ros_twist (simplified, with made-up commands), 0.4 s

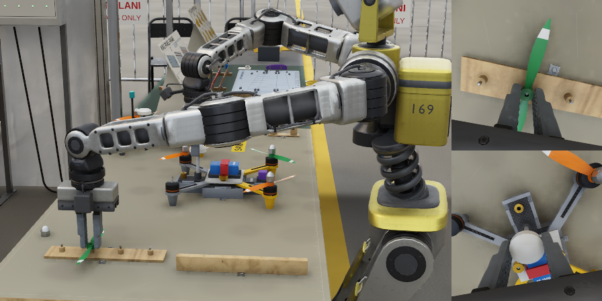R 463 -45 109, 0 -1 -100, 6 -100 1, 39. L 559 388 30, 0 0 -100, -99 -16 0, 17. Base. Camera -35 1641 619, 23 -93 -28, -97 -25 0

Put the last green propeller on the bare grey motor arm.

right_twist: {linear: {x: 0.000, y: 0.000, z: -0.044}, angular: {x: 0.00, y: 0.00, z: 0.00}}
right_gripper: {position: 0.029}
left_twist: {linear: {x: 0.000, y: 0.000, z: 0.000}, angular: {x: 0.00, y: 0.00, z: 0.00}}
left_gripper: {position: 0.000}
cmd_vel: {linear: {x: 0.000, y: 0.000}, angular: {z: 0.000}}
